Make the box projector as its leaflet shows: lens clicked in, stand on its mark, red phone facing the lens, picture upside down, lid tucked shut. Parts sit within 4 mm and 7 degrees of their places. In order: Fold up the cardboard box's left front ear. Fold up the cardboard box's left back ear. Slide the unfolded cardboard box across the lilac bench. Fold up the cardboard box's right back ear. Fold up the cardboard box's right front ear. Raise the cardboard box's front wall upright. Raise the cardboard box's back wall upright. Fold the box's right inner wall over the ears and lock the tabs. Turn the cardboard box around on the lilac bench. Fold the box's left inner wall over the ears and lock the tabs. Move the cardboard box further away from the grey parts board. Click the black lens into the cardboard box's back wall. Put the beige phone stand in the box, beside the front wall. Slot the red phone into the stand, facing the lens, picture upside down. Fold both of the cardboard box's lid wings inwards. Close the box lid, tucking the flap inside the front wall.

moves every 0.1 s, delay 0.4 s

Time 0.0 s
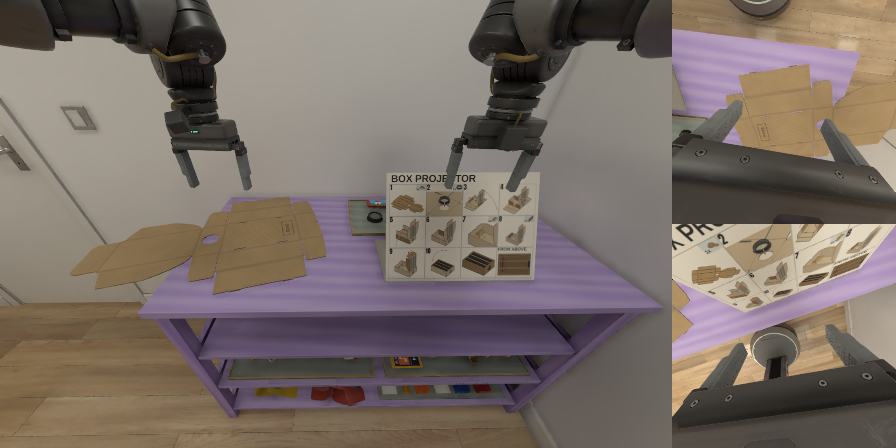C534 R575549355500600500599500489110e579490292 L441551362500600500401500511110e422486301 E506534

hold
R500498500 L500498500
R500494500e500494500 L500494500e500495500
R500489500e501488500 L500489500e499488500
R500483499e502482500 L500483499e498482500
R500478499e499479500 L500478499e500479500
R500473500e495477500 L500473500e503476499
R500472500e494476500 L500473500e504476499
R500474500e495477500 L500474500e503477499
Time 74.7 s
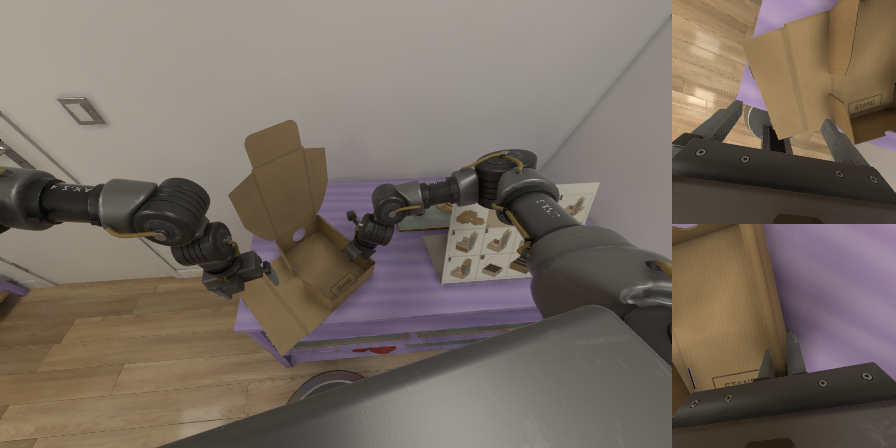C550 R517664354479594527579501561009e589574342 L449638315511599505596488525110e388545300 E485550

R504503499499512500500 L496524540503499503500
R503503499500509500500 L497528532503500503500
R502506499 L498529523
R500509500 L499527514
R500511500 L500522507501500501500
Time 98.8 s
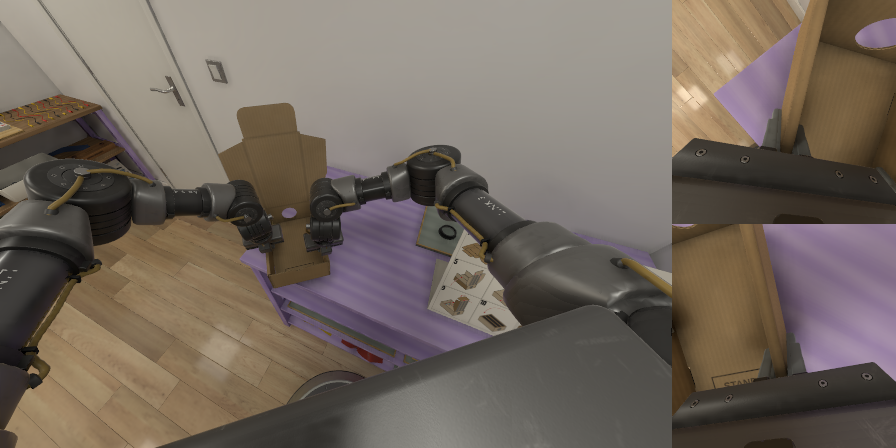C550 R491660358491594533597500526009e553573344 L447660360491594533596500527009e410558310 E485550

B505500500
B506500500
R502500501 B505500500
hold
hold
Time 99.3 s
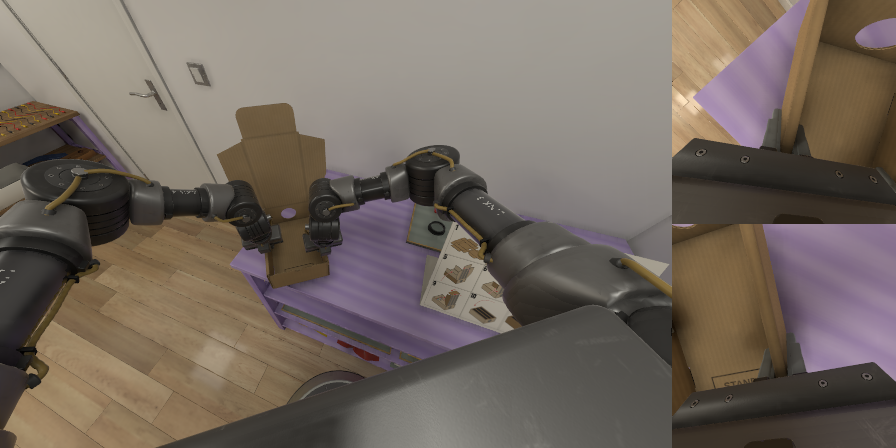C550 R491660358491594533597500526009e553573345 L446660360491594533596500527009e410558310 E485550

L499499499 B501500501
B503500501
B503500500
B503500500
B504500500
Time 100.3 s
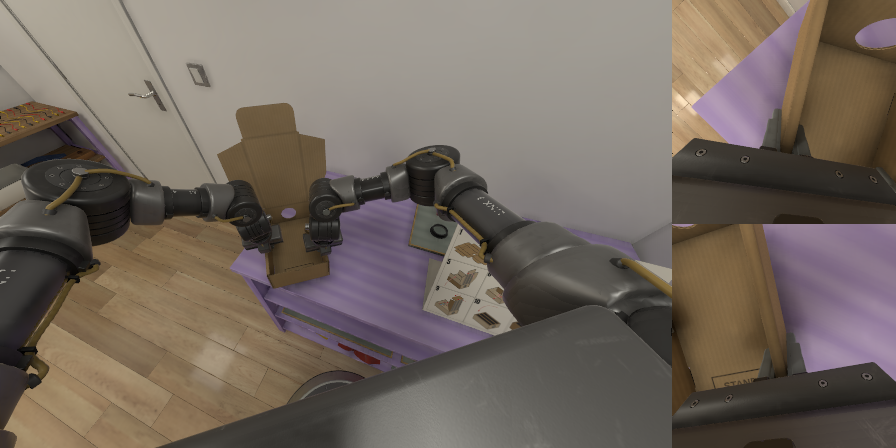C550 R491660358491594533597500526009e553573344 L446660360491594533596500527009e410558310 E485550

B505500500
B504500500
B504500500
hold
B502500500
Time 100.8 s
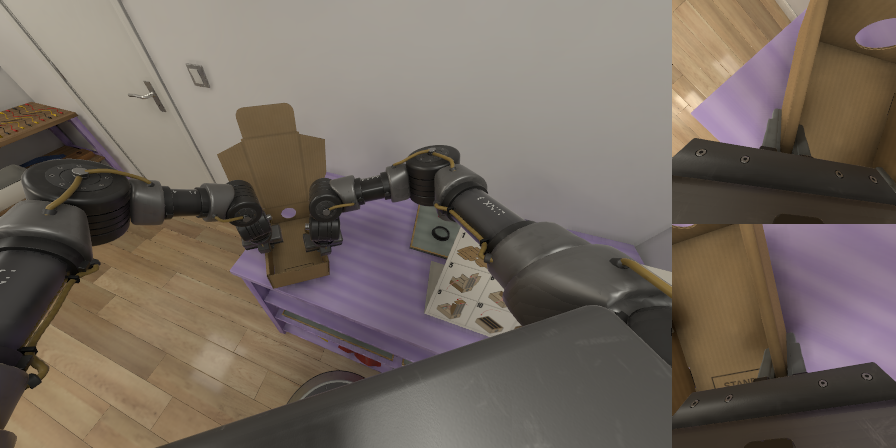C550 R491660357491594533597500526009e553573344 L446660360491594533596500527009e410558310 E485550

hold
hold
hold
R500505500 L500505500500500500500
R500510500 L500510500
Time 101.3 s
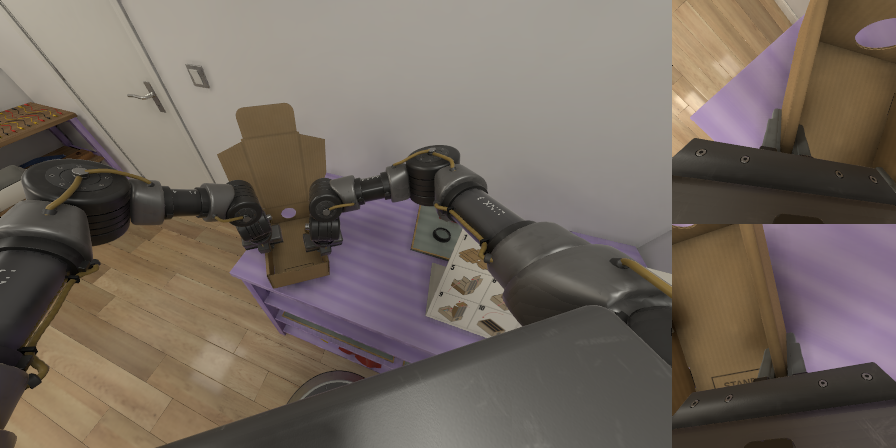C550 R491660357491594533597500526009e553573344 L446660359491594533596500527009e410558310 E485550

R501513500 L500513499
R500512500 L500511500
R501508500 L500508499
R500505499 L500504499
L500502500
hold
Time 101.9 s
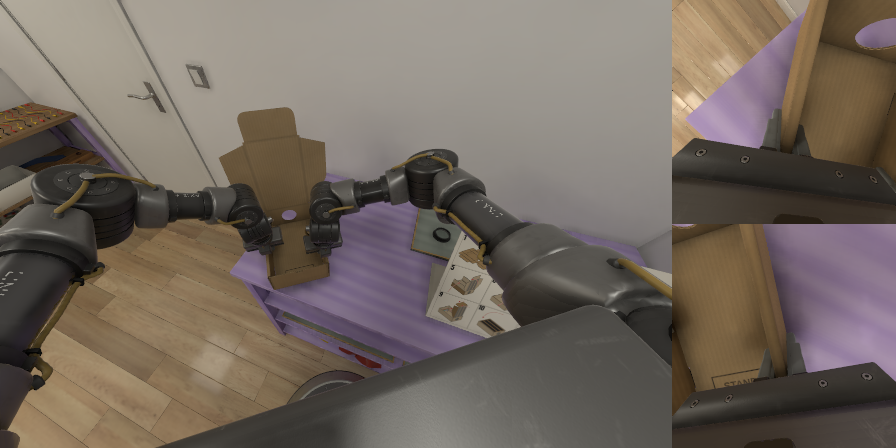C550 R491665357491594532597500526009e553576343 L446664359491594532596500527009e411562310 E485550

hold
hold
hold
R500497500500499500540 L500492500500500500531
R500491500500498500540 L500483500
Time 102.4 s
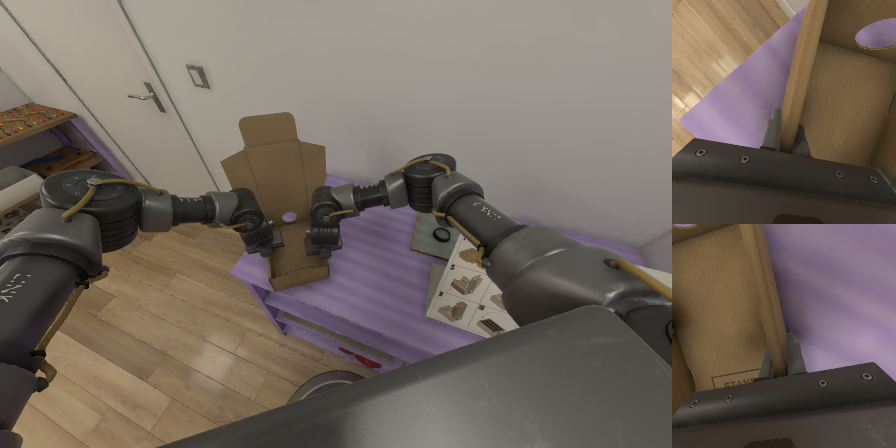C550 R491666358491594533597500526009e553577343 L446665360491594533596500526009e411563310 E485550

R500478500500493500540 L501477500
R500465500500487500540 L501475499
R501451500500479499540e517462509 L501467499
R505445501499474499500 L500457499499499499500
R516451504498474497500 L501453498498497498500
R531463508496475495500 L502458494497494495500e490470495
R547479513495478492500 L504470488494489490500e485481493
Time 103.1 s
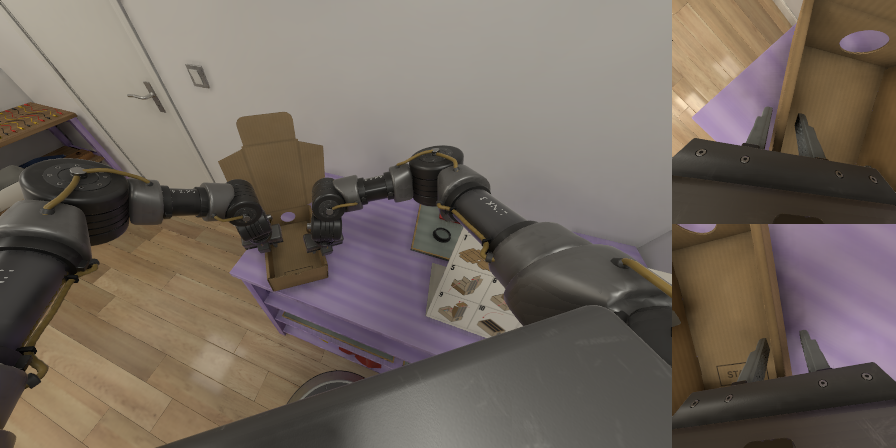C550 R491655357487594532592500538058e557568346 L446656359491594533596500526040e409555310 E485550

R560490516494480490500 L505483483492484486500e481494492
R566499517494482490500 L505497479489480483500e476505490
R566501517494482490500 L506504477488477480500
R567505515493482490500e536488492 L507507475487475478500
R567505515493482491500e530483491 L507506475487475478500
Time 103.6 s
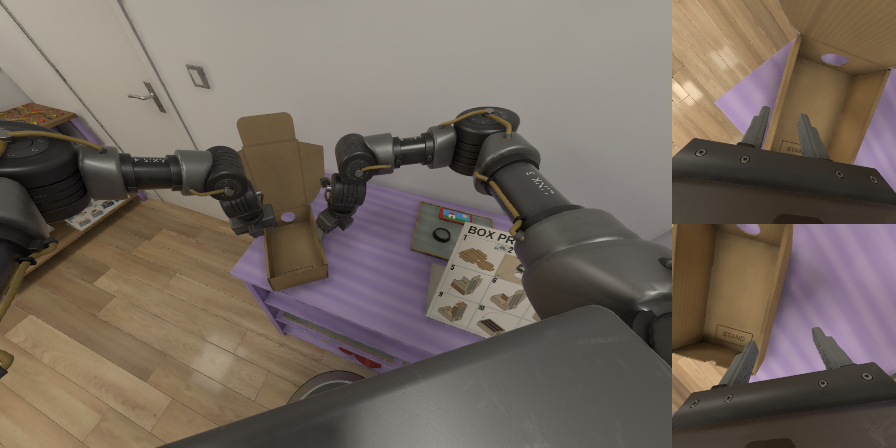C550 R505637361484597520568497573076e577553347 L447637356497596527592492538040e402543307 E485550

R566506513493482495500e532486489 L507506476488476478500
R566507512494482499500 L507506476488475479500
R565508511496481505500 L508504477488475478500
R565511509497481510500 L509505477488476478500
R564511508498482514500 L508504478488476478500
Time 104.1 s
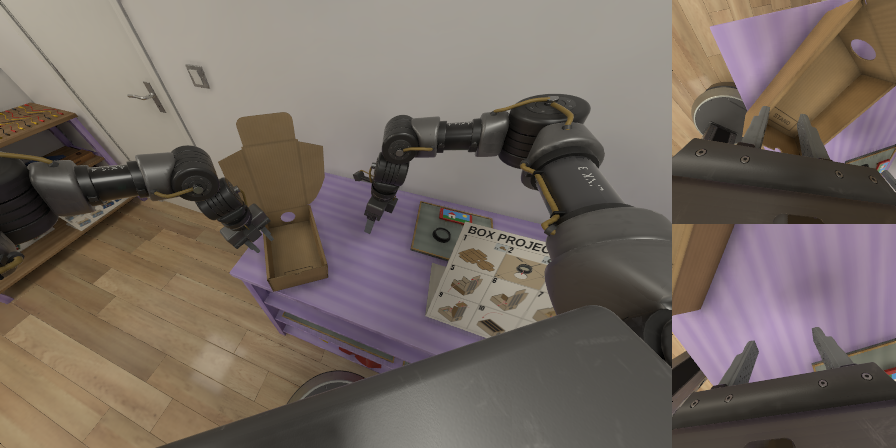C550 R539638369495600505540498591076e596547342 L451638344524596511563476574040e387553299 E485550

R562511507499482516500 L507504478488475478500
R561512506501482517500 L507504479488476479500
R561514505502483517500 L508505480488477479500
R558515504502484516500 L513509486490480482500
R553517503502486515500 L519516491492484486500
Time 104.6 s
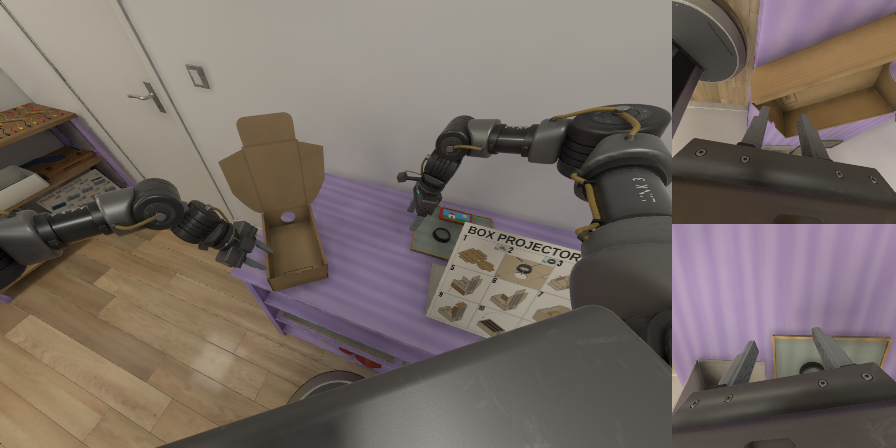C550 R572643374481598495509507599076e619551330 L454641333555583509515480597040e371569284 E485550

R540513503502489512500 L526522499495490491500e509526498
R526509503502493507500 L529525504498495495500
R514504502502496504500 L525522506
R506502500 L519516503
L509508502
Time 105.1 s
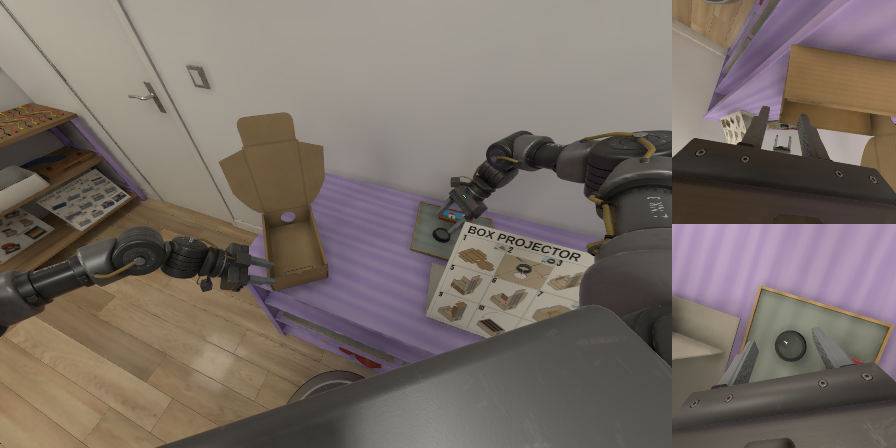C550 R602650376456589488480503598076e622559328 L461646325573566518476499597040e367585272 E485550

L503503500
hold
hold
hold
hold
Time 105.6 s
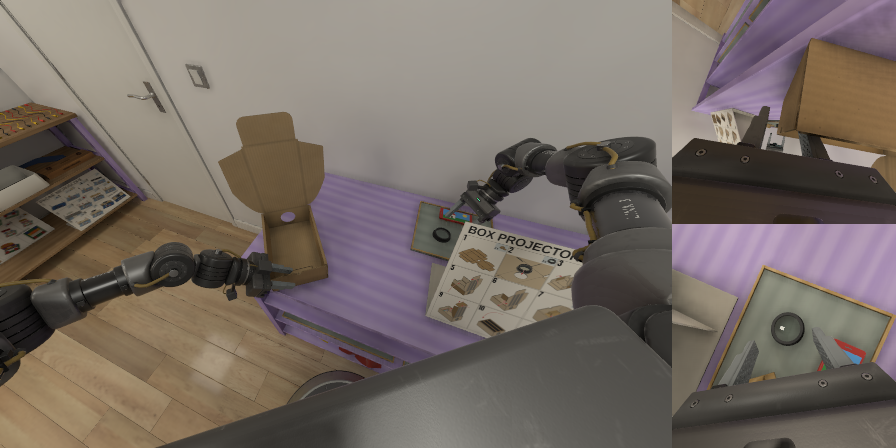C550 R607652376452587487474500597076e620560329 L471654327574564520474500597040e373591276 E485550

hold
hold
R500499499 L500499499
L500499498
R500499499
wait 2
R497505500 L499500501
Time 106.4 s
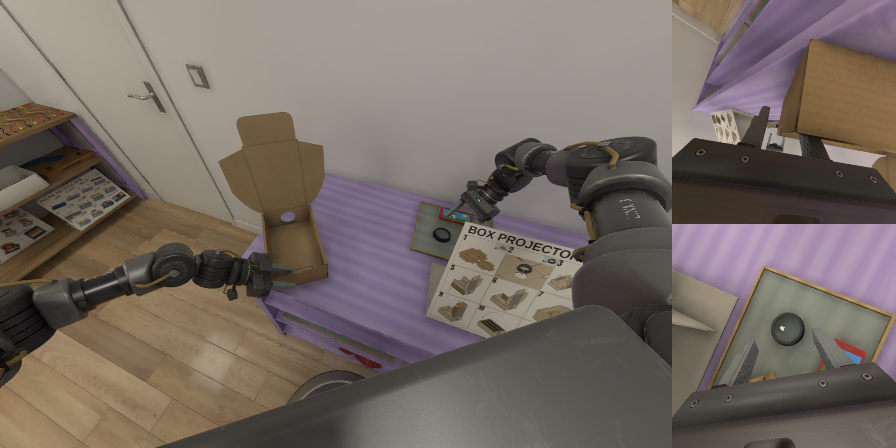C550 R607652376452587487475500597076e621560328 L471654327574564520474500597040e373591275 E485550

R493511500 L498500501
R490518500 L497500502500499500500
R488522499 L497500502
R488522499500499500500
R489519499
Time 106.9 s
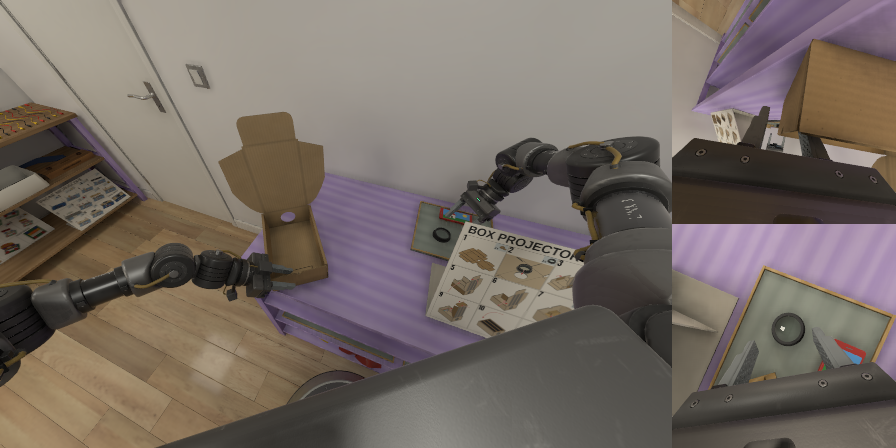C550 R606653376452587487474500597076e620561329 L471654327574564520474500597040e372591276 E485550

R492514499500500500500
R495509498
R497504499
hold
hold
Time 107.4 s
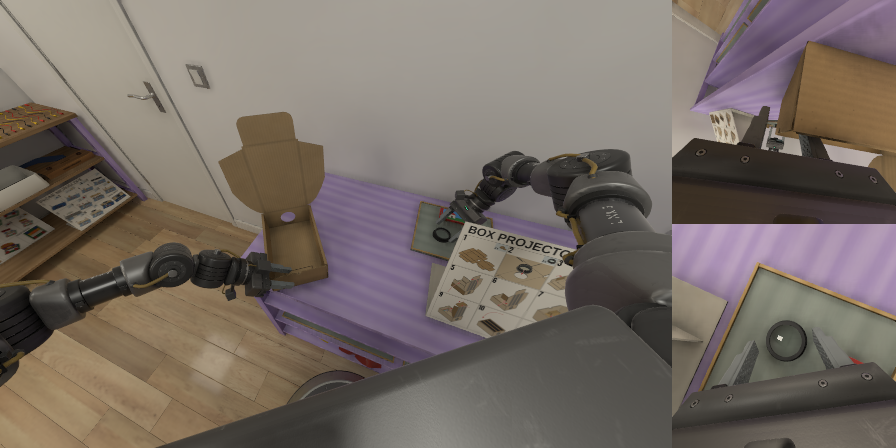C550 R601663376452587487473500596076e617568330 L470654327574564521473500596040e372590275 E485550

hold
R500499500500500500460 L500500500500500500460
R500499500500500500460
R500500499500500500460
R500500499500500500460
R500500500500500500460
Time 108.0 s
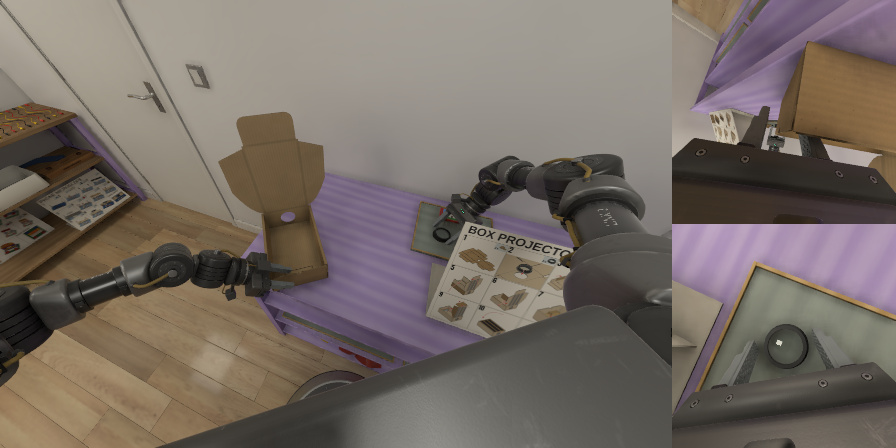C550 R599665376452587487474500597076e617569330 L470654327574564521473500596039e372590275 E485550

R500500500500500500490
R500500500500500500490
R500500500500500500490
hold
hold
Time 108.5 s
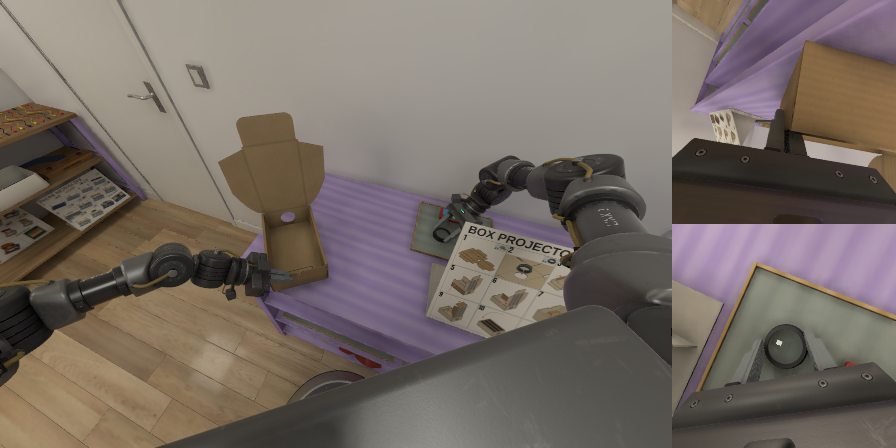C550 R600665376452587487474500597054e617569330 L470654327574564521473500596003e372590275 E485550

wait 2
R500491500
R499480500
R494467500501498499500
R485460500503495497500
R471460501506491495500e512466495
R459465502508487493500e503469500
R449472502509483491500e490473507
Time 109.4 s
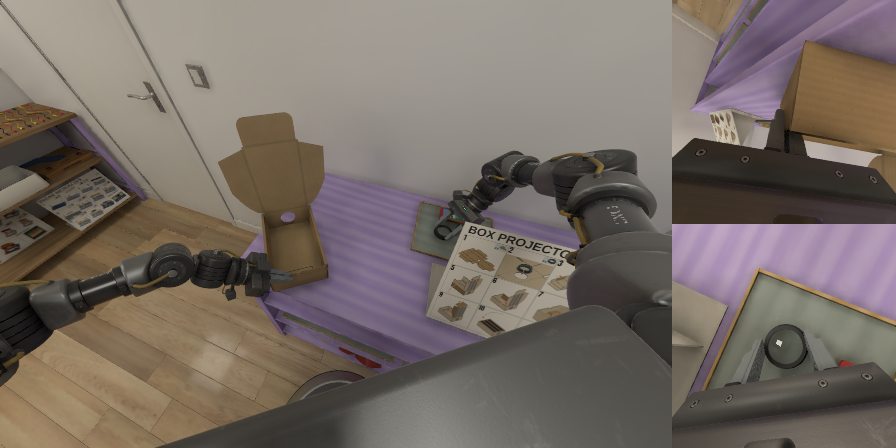C550 R599658376453587487473500596054e620563328 L470654327574564521473500596003e372590275 E485550

R443478502510481489500
R439483502510480488500
R438485502509480488500
R439488501508479488500
R439489500508478488500
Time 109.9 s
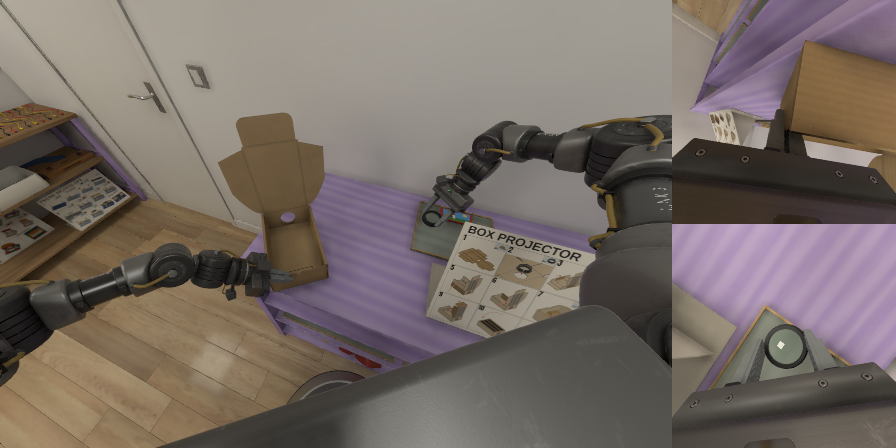C550 R578641377468594490451492587054e620549330 L470654327574564521473500596003e372590275 E485550

R438491499508478488500
R437492498508479489500e435486519
R437494498510479492500e441487513
R436495498512478496500e447489508
R435496497515478499500
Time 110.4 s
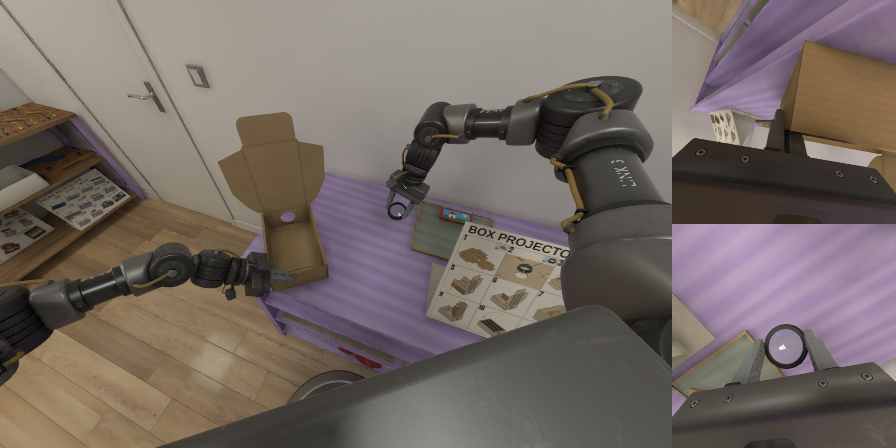C550 R546635377491600498421495561054e595541342 L470654327574564521473500596003e372590275 E485550

R434497496516478500500
R433499495517478500500
R433501494518478500500
R434504493518478498500e445503495
R436508493518479497500e440505491
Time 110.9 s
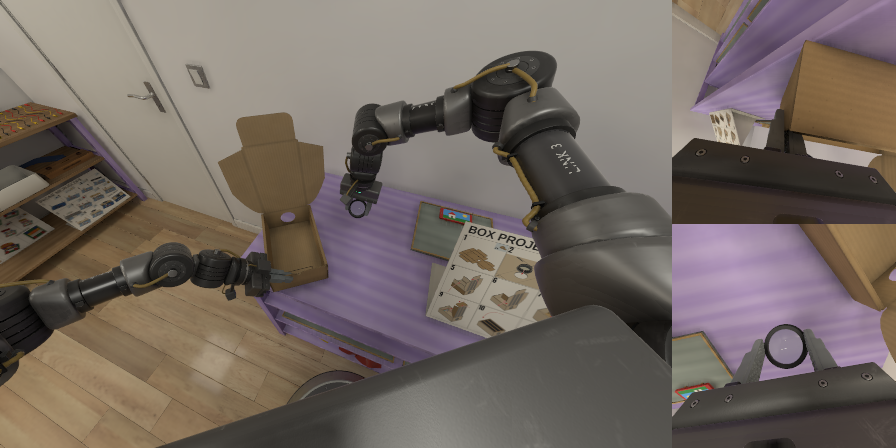C550 R510633376496598521403492521054e567537346 L470654328574564521473500596003e372590275 E485550

R438514495519481497500
R443520498521484497500
R451529505523489500500e452540487
R460538513526493503500e467559488
R472543521527497506500e485573490
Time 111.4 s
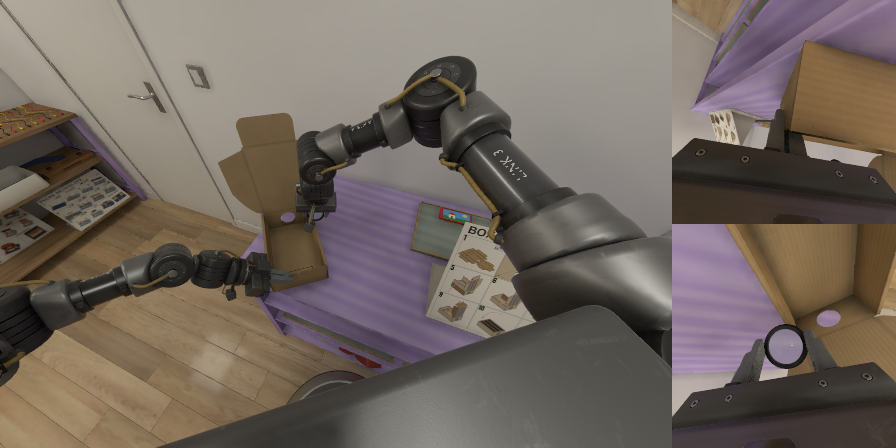C550 R480636373489589545401495485054e539540343 L470654328574564521473500596003e372590275 E485550

R482541526526499507500e495571489
R492532523520500506500e500553490
R497521517514500504500e501535492
R500511510508500502500e503519496
R502505505504500501500e505511499
